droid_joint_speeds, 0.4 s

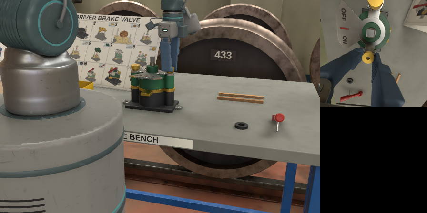R joints 32 31 111 0 39 80, 462 -267 985, 0 0 -100, 93 -37 0, 28. Torso joints 247. Camera -670 -273 1251, 94 3 -33, 4 -100 1

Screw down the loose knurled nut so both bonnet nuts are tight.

[0.01, -0.02, 0.02, 0.00, -0.03, 0.46, 0.82, 0.000]
